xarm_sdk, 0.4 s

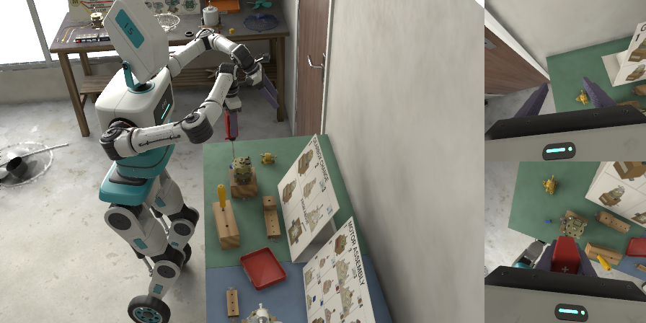R 388 57 290, -1 0 -100, 49 -87 0, 42. L 525 317 279, 53 8 -85, 16 -99 0, 90. Base. Camera 777 -1526 1456, -17 76 -63, 98 18 -4
right.set_servo_cartesian([387.7, 57.3, 290.2, -179.8, 0.8, 29.5])
right.set_gripper_position(278)
left.set_servo_cartesian([524.6, 317.4, 278.7, 179.9, -32.3, 9.1])
left.set_gripper_position(599)
base.move(0.0, 0.0, 0.0)

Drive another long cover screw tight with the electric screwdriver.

right.set_servo_cartesian([387.5, 57.5, 279.0, -179.8, 0.8, 29.5])
right.set_gripper_position(212)
left.set_servo_cartesian([524.2, 317.3, 278.9, 179.9, -32.3, 9.1])
base.move(0.0, 0.1, 0.0)
